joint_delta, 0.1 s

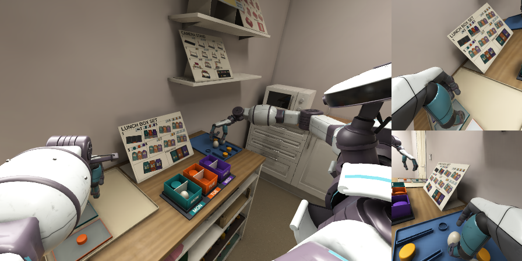R joints 107 64 -88 75 137 -54 -42, 795 -395 69, -13 41 -90, 76 62 17, 33, tips 21 21 153, 21 94 154, 9 54 92. L joints 136 72 -109 102 90 -49 7, 755 410 156, 0 0 -100, -92 39 0, 43, tips 22 -26 153, 34 -90 155, 9 -90 154. Torso joints 422. Base. Camera 178 552 628, 60 -69 -41, -73 -68 7

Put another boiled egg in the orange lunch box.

R481495505494500509487501t500500500i500500500m500500500 L500500500500500500500501t500500500i500500499 B500500500
